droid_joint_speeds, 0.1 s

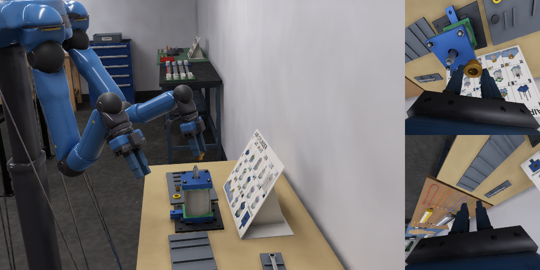R joints 40 4 140 0 -113 -1, 383 -469 332, 39 -33 -86, 64 77 -1, 19. L joints -35 33 83 -2 -101 6, 568 -114 254, 23 -12 -96, 47 88 0, 39. Torso joints 845. Base. Camera 504 -1656 843, 5 95 -32, 100 -6 -3

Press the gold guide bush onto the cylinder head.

[-0.01, 0.00, 0.01, -0.01, 0.00, 0.00, 0.80, -0.25, 0.21, -0.22, -0.06, 0.01, 0.23, 0.76, 0.000, 0.000, 0.000, 0.00]
